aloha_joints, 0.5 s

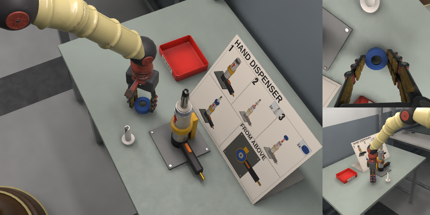R joints 26 52 27 62 0 39 -42, 660 -301 795, -1 0 -100, -28 96 0, 56. Torso joints 304. Camera 96 -819 2041, 41 32 -86, 65 -76 2
[0.446, 0.904, 0.477, 1.087, -0.006, 0.674, -0.726, 0.42, 0.304]

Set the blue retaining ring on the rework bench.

[0.449, 0.926, 0.481, 1.073, 0.004, 0.656, -0.723, 0.62, 0.304]
